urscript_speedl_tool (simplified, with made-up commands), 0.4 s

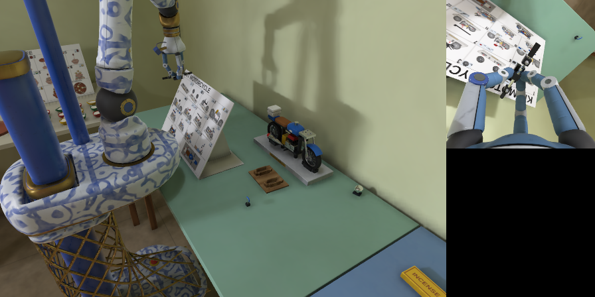R -197 391 1159, 1 100 1, -48 -1 88, 7, tips 0 -22 146, 5 4 146, -6 4 146. Base. Camera 674, -2 54 84, 100 3 0

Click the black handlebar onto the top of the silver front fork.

speedl(in_tool([-0.059, -0.170, -0.063, 0.00, 0.00, 0.00]), a=5)
rq_move(241)
set_thumb([0.000, 0.000, 0.000])
set_index([0.000, 0.000, 0.000])
set_middle([0.000, 0.000, 0.000])
set_base([0.000, 0.000, 0.000])
